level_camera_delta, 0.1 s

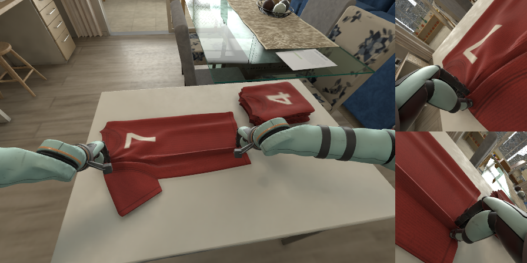R 156 490 339, 0 100 0, -15 0 99, 3, tips 12 28 105, 17 43 105, 3 44 105. L -267 490 275, 0 100 0, 16 0 -99, 5, tips 13 -27 105, 18 -44 106, 4 -44 106. Base. Head -8 38. Camera 503, 2 77 64, 100 -3 0

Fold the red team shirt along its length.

R500503504500500500497t500503499i500495499m500495500 L499502503500500500495t500497499i500506498m500506499 B500500500
